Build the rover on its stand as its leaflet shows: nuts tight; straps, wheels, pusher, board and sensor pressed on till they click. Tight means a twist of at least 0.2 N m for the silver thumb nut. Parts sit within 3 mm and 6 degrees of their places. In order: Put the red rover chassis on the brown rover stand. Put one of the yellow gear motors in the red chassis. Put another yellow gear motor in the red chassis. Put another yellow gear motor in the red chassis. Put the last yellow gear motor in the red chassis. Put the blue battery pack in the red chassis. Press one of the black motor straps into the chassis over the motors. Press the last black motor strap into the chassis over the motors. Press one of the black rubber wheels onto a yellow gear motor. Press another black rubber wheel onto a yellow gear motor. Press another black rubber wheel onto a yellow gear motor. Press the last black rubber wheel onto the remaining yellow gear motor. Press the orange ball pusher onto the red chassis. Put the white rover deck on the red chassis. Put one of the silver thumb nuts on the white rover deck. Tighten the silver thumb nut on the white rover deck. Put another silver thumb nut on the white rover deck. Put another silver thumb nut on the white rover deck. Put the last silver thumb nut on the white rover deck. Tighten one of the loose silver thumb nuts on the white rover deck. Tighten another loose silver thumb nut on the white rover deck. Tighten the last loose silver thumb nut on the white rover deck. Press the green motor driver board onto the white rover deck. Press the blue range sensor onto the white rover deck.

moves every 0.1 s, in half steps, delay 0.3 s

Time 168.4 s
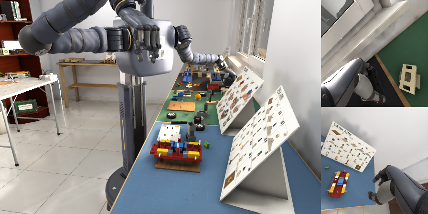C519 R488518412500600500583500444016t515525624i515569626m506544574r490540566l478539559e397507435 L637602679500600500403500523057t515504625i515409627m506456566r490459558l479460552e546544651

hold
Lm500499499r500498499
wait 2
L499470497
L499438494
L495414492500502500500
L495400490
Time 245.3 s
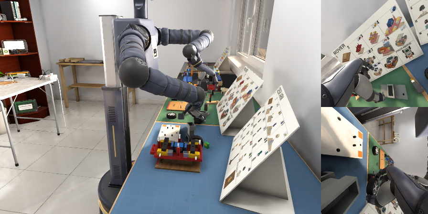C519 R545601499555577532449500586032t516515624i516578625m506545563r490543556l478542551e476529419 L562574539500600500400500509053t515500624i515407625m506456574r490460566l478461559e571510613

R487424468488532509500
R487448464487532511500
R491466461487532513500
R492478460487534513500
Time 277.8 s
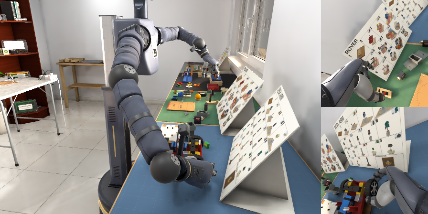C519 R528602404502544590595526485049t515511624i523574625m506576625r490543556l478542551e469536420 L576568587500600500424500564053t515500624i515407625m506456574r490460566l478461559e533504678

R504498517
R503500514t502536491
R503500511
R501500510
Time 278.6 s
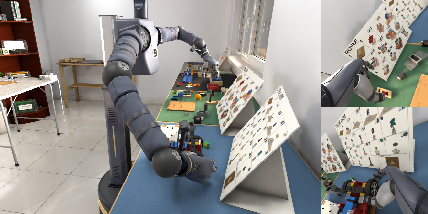C519 R529602409502544590595526485049t515511624i523574625m506575625r490543556l478542551e464533420 L576568587500600500424500564053t515500624i515407625m506456574r490460566l478461559e533504678

R498502499e500512504
R498500496e500514504
R497500493e502512504
R500500493
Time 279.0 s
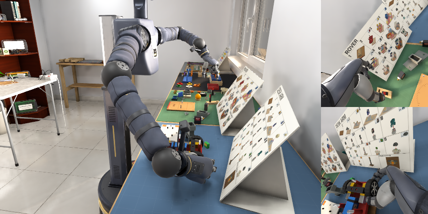C519 R529602408502544590595526485049t515511624i523574625m506575625r490543556l478542551e464534420 L576568587500600500424500564053t515500624i515407625m506456574r490460566l478461559e533504678

R500500496
hold
hold
hold
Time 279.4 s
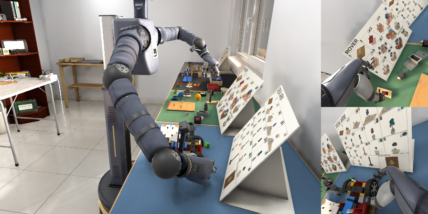C519 R528602408502544590595526485049t515510624i523574625m506575625r490543556l478542551e464536420 L576568587500600500424500564053t515500624i515407625m506456574r490460566l478461559e533504679

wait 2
Rt501519498i499491499m500491498
Rt500499500i500499500m500499500
Rt500499500i500501500m500501500
Rt500498500i500503500m500503500
Rt500498500i500504500m500504500
Rt500495500i500510500m500508500r500499502l500499501
Rt500494500i500512500m500510500r500499504l500500503
Rt500498500i500509500l500499504
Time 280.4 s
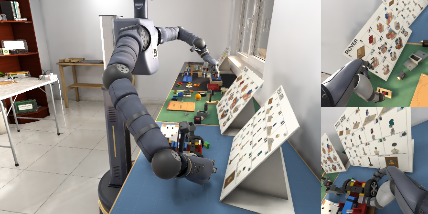C519 R528602407502544590595526485055t515507624i524576625m506578625r490543556l478542551e464536420 L576568587500600500424500564053t515500624i515407625m506456574r490460566l478461559e533504678

Rr500499506l501497504
Rt500502500r500499505l501498505
Rr500499505
Rr500500502e496508502
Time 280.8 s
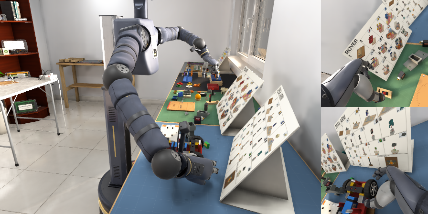C519 R528602407502544590595526485070t515503624i524588626m506588625r490542560l478541554e464536421 L576568587500600500424500564053t515500624i515407625m506456574r490460566l478461559e533504678

R499494490r500500502l500500501
R496486476r500500501l500500501
R495468466e510506504
R494446468e497494498
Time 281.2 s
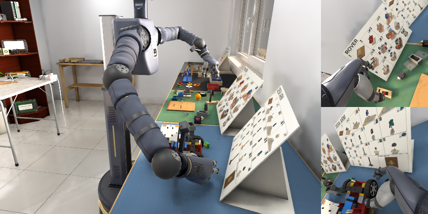C519 R529602407502544590595526485069t515504624i524588626m506588625r490540565l479539559e464536421 L576568587500600500424500564053t515500624i515407625m506456574r490460566l478461559e533504678

R494440475e490482494
R496446483e487480494
R501464491e491488499
R500484496
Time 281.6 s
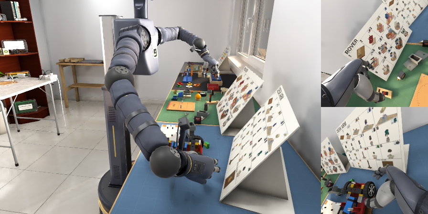C519 R527593400502544590595526485069t515504624i524588626m506588625r490540566l478539559e464536420 L576568587500600500424500564053t515500624i515407625m506456574r490460566l478461559e533504678

R500496500
hold
hold
hold
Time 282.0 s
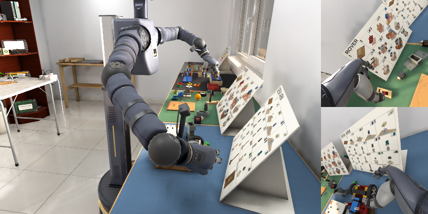C519 R527587399502544590595526485069t515504624i524588626m506588625r490540566l478539559e463534420 L576568587500600500424500564053t515500624i515407625m506456574r490460566l478461559e533504678

hold
hold
L509500520505496496500t500498500i500502500
L521504543512492491500t500489501i500511501m500500499r500500499l501500499
L530520565517490487500t500497500i500503500m500501500r500501500l501500500e474504515
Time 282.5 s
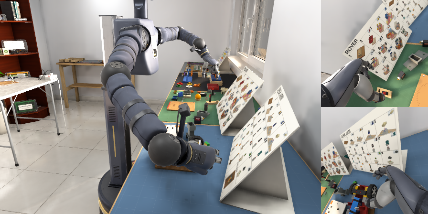C519 R527587399502544590595526485069t515504624i524588626m506588625r490540566l478539559e463534420 L576568587500600500424500564053t515500624i515407625m506456574r490460566l478461559e533504678

L536536579521488485500t500489500i501510500m500500498r500500498l500499499e472510518
L536542583522486483500t500503499i500496499m500500501r500500501l500500501e473516517
L532546585524486484500e476512516
L519548587526486485500r500500501e478512512
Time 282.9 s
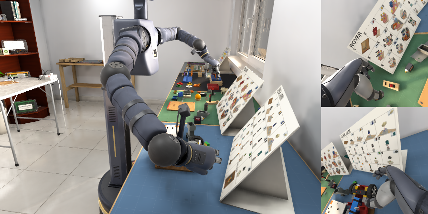C519 R527587399502544590595526485069t515504624i524588626m506588625r490540566l478539559e463534420 L582572598507599510420500560044t515494625i515413626m506457574r490460566l479461559e530505681

L507548584526486485500i500498500
L494548583527486483500
L480548579527486486500
L470546576526486488500
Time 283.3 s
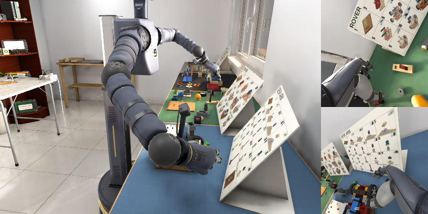C519 R527587399502544590595526485069t515504624i524588626m506588625r490540566l478539559e463534420 L588583620517593531413499550048t515496624i515410625m506456574r490460566l479461560e523509684

L465548572526486488500
L466552563523488489500
L471554550520490491500e502522497
L483552532512494496500e511524493
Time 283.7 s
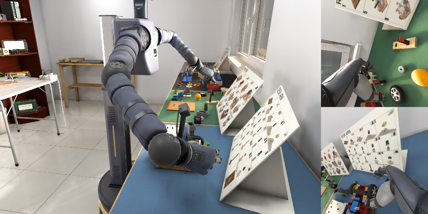C519 R527587399502544590595526485069t515504624i524588626m506588625r490540566l478539559e463534420 L583591636521585549409499541048t515496624i515410625m506456574r490460566l479461560e518512686

L492548514506498499500
L498528503
hold
hold
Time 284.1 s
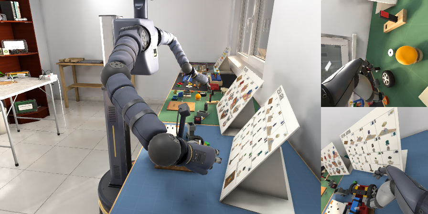C519 R527587399502544590595526485069t515504624i524588626m506588625r490540566l478539559e463534420 L578604646523577560407500536048t515496624i515410625m506456574r490460566l479461560e519517685

hold
hold
hold
hold
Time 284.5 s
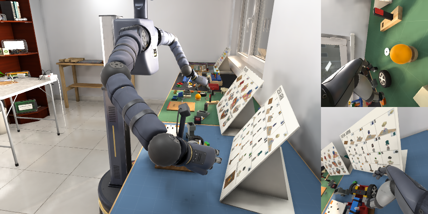C519 R527587399502544590595526485069t515504624i524588626m506588625r490540566l478539559e463534420 L578605646523577560407500536048t515496624i515410625m506456574r490460566l479461560e520517685

L500514500
L500530500
L500536500
L500534500
L500520500
L498506499
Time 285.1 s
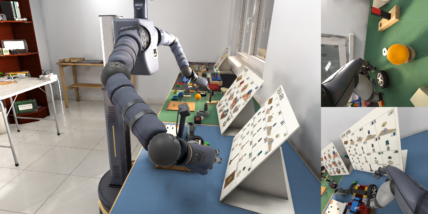C519 R527587399502544590595526485069t515504624i524588626m506588625r490540566l478539559e463534420 L578608646523577560407500536048t515496624i515410625m506456574r490460566l479461560e522519684

hold
hold
Lt500494500i500505500
hold
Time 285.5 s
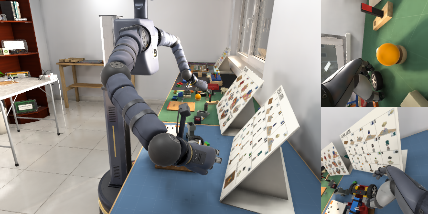C519 R527587399502544590595526485069t515504624i524588626m506588625r490540566l478539559e463534420 L578613646523577560407500536048t515496624i515410625m506456574r490460566l479461560e524521683

Lt500494500i500505500
Lt500495500i500505500
Lt500495500i500505500
Li500505500
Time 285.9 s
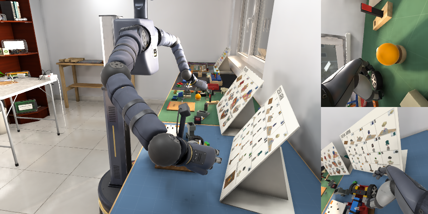C519 R527587399502544590595526485069t515504624i524588626m506588625r490540566l478539559e463534420 L578613646523577560407500536041t515491624i515415625m506456574r490460566l479461560e524521683

Lt500501500i500501500
Lt500489499i501512499m500500498r500500499l500500499
Lt501475496i502524496m500500497r500500497l500500497
Lt503465492i504533491m500500497l501500497
Lm500500497r500500497
Lt503465491i504535490m500500497r500500497l501499497
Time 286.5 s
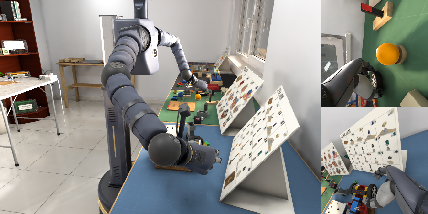C519 R527587399502544590595526485069t515504624i524588626m506588625r490540566l478539559e463534420 L578613646523577560407500536034t515487624i515421625m506456573r490460566l479461559e524521683

Lm500500497
L500498500i502534490m500500497r500500497
L500498500m500500497r500500497l500500498
L500494500
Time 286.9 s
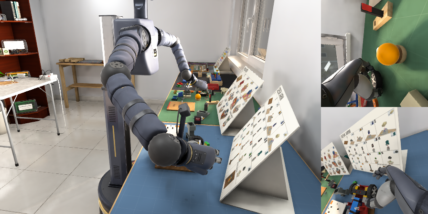C519 R527587399502544590595526485069t515504624i524588626m506588625r490540566l478539559e463534420 L578613646523577560407500536031t515485624i518422625m506456569r490460561l479460555e524521683

L500488500m500500497r500499497l500500498
L500474500
L500460500
L500456500t504465490m500499498r499499499l500499499
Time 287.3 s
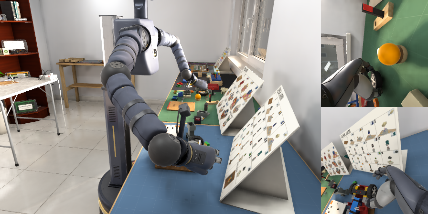C519 R527587399502544590595526485069t515504624i524588626m506588625r490540566l478539559e463534420 L578612646523577560407500536031t515485624i516422625m506456566r490460559l479460553e524520683

L500460500
L500476500
L500492500r500498499l500499499
hold
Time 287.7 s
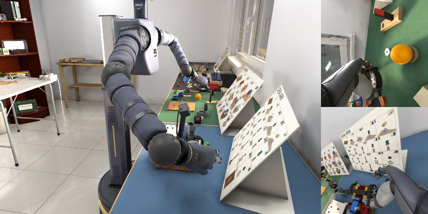C519 R527587399502544590595526485069t515504624i524588626m506588625r490540566l478539559e463534420 L578603646523577560407500536031t516485624i515422625m506455563r490459557l479460552e519517685

hold
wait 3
L500474500
L500446500
L500426500499498502500
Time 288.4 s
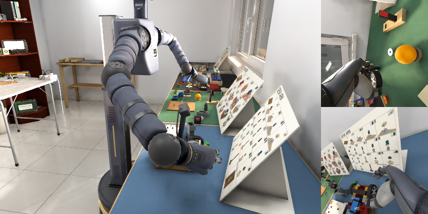C519 R527587399502544590595526485069t515504624i524588626m506588625r490540566l478539559e463534420 L578601646523577560407500536032t516485624i515422625m506455563r490457556l478458550e518516686

L500416500494496501500
L502418501485494505500
L502428501475494510500
L503446499468492511500
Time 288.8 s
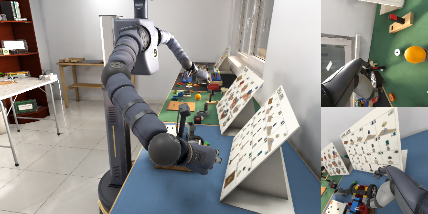C519 R527587399502544590595526485069t515504624i524588626m506588625r490540566l478539559e463534420 L578591646522577560406500535032t516485624i515422625m506455563r490457556l478458550e512514688

L503460499466490510500
L503470499468490511500
L503474499467492508500
L503480499467492508500
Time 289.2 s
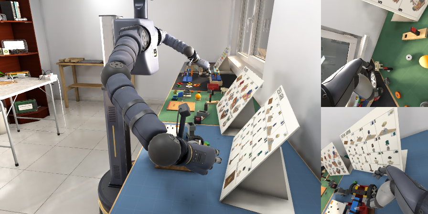C519 R527587399502544590595526485069t515504624i524588626m506588625r490540566l478539559e463534420 L578575645513589544404500529032t516485624i515422625m506455563r490457556l478458550e498510691

L502482501467490508500
L502486501468490506500
L503488499471492506500e477506500
L500492500478494505500e484510499
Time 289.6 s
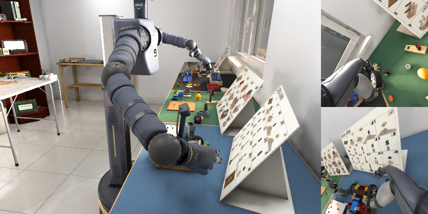C519 R527587399502544590595526485069t515504624i524588626m506588625r490540566l478539559e463534420 L578571644505598521403500523032t516485624i515422625m506455563r490457556l478458550e492510692

L500494500486496503500e490504501
L500498500493498500500
hold
hold
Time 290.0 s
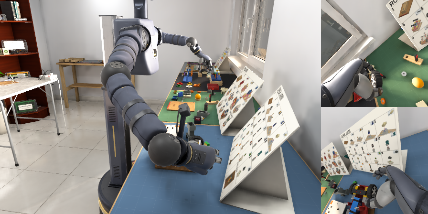C519 R527587399502544590595526485069t515504624i524588626m506588625r490540566l478539559e463534420 L578568643500600503402500518032t516485624i515422625m506455563r490457556l478458550e488511692

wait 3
L498502499
hold
Lt502465490
hold
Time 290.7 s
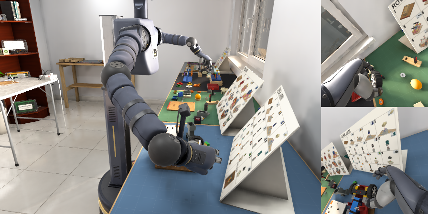C519 R527587399502544590595526485069t515504624i524588626m506588625r490540566l478539559e463534420 L578568643500600500401500517032t516485624i515422625m506455563r490457556l478458550e488511692

hold
B500500496
B500500483
B500500466
R497500498 L501498498 B500500451
L502498497 B500500440
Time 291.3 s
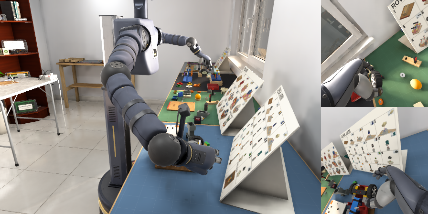C519 R526587398503544590595526484069t515504624i524588626m506588625r490540566l478539559e461534420 L579569642500600500402500518032t516485624i515422625m506455563r490457556l478458550e490511691

R497500498 B500500435
B500500436
B500500442
B500500452
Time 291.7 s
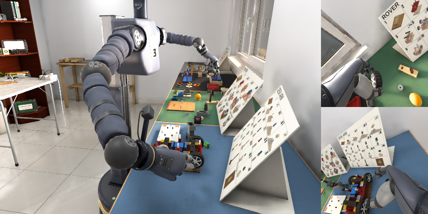C519 R504587391515544589592526472069t515504624i524588626m506588625r490540566l478539559e444534421 L589568625500600500405500531032t516485624i515422625m506455563r490457556l478458550e506511687

R502500501 B500500467
L499500502 B500500485
R504500500 L500500504
hold
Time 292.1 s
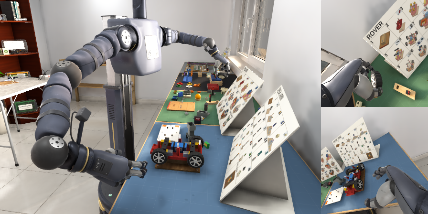C519 R474587386530544585586526456069t515504624i524588626m506588625r490540566l478539559e420534426 L599568602500600500412500547032t516485624i515422625m506455563r490457556l478458550e529511677

hold
R500500500
L498500499
hold
